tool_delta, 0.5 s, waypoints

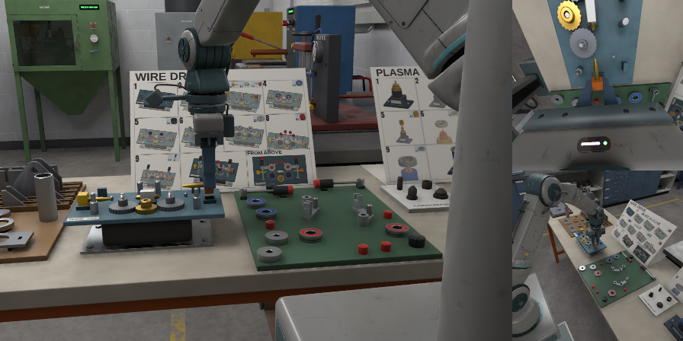R -84 255 868, 0 100 -1, -14 1 99, 19. Base. Camera 358, 0 27 96, 100 1 0

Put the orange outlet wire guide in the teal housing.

R501501507500500500491 B500500500
